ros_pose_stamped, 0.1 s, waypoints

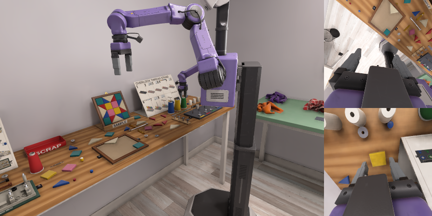R 417 -609 40, 0 0 -100, 39 92 0, 63. L 450 363 450, 0 0 -100, 0 -100 0, 94. Base. Camera -28 1158 577, 33 -88 -33, -94 -34 -5
right_pose: {position: {x: 0.4168, y: -0.6087, z: 0.0398}, orientation: {x: -0.198, y: -0.980, z: 0.000, w: 0.002}}
right_gripper: {position: 0.0633}
left_pose: {position: {x: 0.4497, y: 0.3634, z: 0.4503}, orientation: {x: -1.000, y: 0.000, z: 0.000, w: 0.000}}
left_gripper: {position: 0.0940}
base: {forward: 0.0000, left: 0.0000, turn_left: 0.000}

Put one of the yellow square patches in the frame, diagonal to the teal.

right_pose: {position: {x: 0.4173, y: -0.6083, z: 0.0194}, orientation: {x: -0.196, y: -0.981, z: 0.000, w: 0.000}}
left_pose: {position: {x: 0.4502, y: 0.3633, z: 0.4500}, orientation: {x: -1.000, y: 0.000, z: 0.000, w: 0.000}}
base: {forward: -0.0003, left: 0.0000, turn_left: 0.000}
